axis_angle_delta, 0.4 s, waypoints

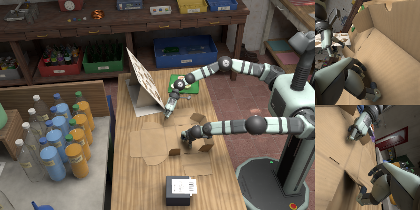R 708 -141 874, 33 5 -94, 39 90 18, 22, tips 13 17 89, 13 65 92, 5 37 62, -8 34 55. L 624 36 820, 14 6 -99, -23 97 2, 25, tips 16 -13 90, 14 -65 89, 5 -37 63, -9 -34 55. Base. Camera 831 1120 2069, -4 -75 -65, -99 9 -5

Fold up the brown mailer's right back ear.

right position: -0.1 0.4 -0.9; rotation: 0.48 0.84 0.26 0.6; gripper: 2.5; thumb: 0.5 -0.4 0.1; index: 0.0 0.0 0.0; middle: 0.0 0.0 0.0; ring: 0.0 0.0 0.0
left position: -0.1 0.2 -2.0; rotation: 0.79 0.60 0.12 1.9; gripper: 3.3; thumb: 0.1 0.1 0.0; index: -0.3 -1.4 0.5; ring: 0.0 0.0 0.0
base: 0.0 0.0 0.0
